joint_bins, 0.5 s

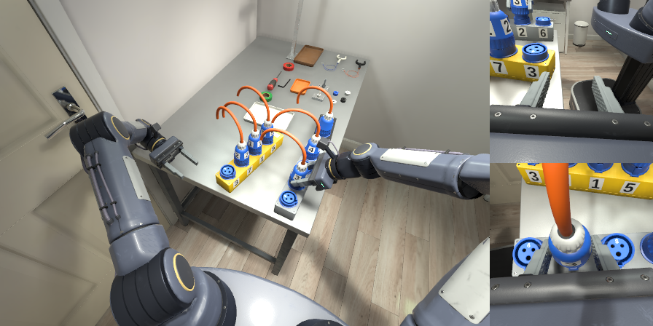R joints 1 43 12 101 25 30 84, 496 2 100, 11 66 -74, 99 -14 2, 54. L joints 43 59 0 59 26 113 34, 415 364 80, -27 -93 -24, -96 28 0, 60. Torso joints 441. Camera 41 26 698, 59 21 -78, 33 -94 0

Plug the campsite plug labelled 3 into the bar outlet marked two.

130 133 129 128 129 124 124 103 128 128 128 128 128 128 128 140 128
